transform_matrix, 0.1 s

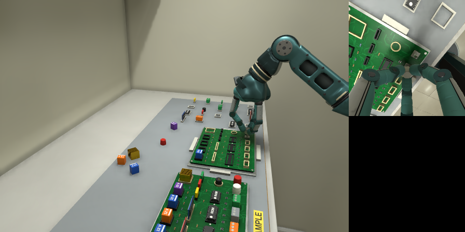R 352 -179 58, 0 0 -100, -97 26 0, 11, tips 0 -13 152, 12 7 152, -12 7 152. Base. Camera 560 524 388, 1 -92 -38, -100 -1 0
matrix: -0.260 -0.966 0.002 0.352 -0.966 0.260 -0.003 -0.179 0.002 -0.002 -1.000 0.058; gripper: 0.011; thumb: 0.000 -0.013 0.152; index: 0.012 0.007 0.152; middle: -0.012 0.007 0.152
base: 0.000 0.000 0.000

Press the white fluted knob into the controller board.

matrix: -0.259 -0.966 0.002 0.352 -0.966 0.259 -0.002 -0.179 0.002 -0.002 -1.000 0.056; gripper: 0.000; thumb: 0.000 -0.004 0.148; index: 0.002 0.001 0.146; middle: -0.002 0.001 0.146
